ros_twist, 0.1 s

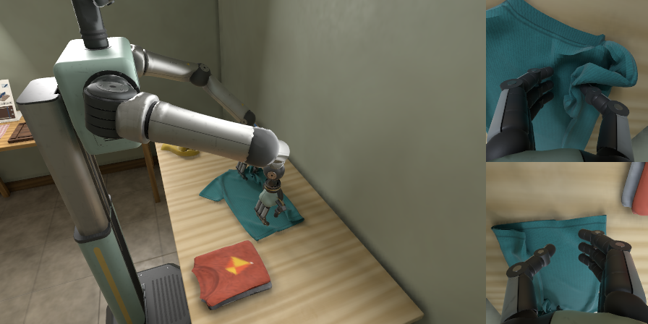R 533 -180 74, 0 0 -100, -99 -12 0, 36, tips 0 -28 145, 23 26 146, 0 26 147, -23 26 147. L 581 173 28, 5 0 -100, 99 12 5, 41, tips 0 30 145, 23 -29 146, 0 -29 147, -23 -29 146. Base. Camera 149 -894 897, 29 77 -57, 94 -35 0

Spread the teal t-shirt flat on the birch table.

right_twist: {linear: {x: 0.000, y: 0.000, z: 0.000}, angular: {x: 0.00, y: 0.00, z: 0.00}}
right_gripper: {position: 0.036}
right_thumb: {thumb_x: 0.000, thumb_y: 0.000, thumb_z: 0.000}
right_index: {index_x: 0.000, index_y: 0.000, index_z: 0.000}
right_middle: {middle_x: 0.000, middle_y: 0.000, middle_z: 0.000}
right_ring: {ring_x: 0.000, ring_y: 0.000, ring_z: 0.000}
left_twist: {linear: {x: 0.000, y: 0.000, z: 0.000}, angular: {x: 0.00, y: 0.00, z: 0.00}}
left_gripper: {position: 0.048}
left_thumb: {thumb_x: 0.000, thumb_y: 0.000, thumb_z: 0.000}
left_index: {index_x: 0.000, index_y: 0.000, index_z: 0.000}
left_middle: {middle_x: 0.000, middle_y: 0.000, middle_z: 0.000}
left_ring: {ring_x: 0.000, ring_y: -0.014, ring_z: 0.001}
cmd_vel: {linear: {x: 0.000, y: 0.000}, angular: {z: 0.00}}
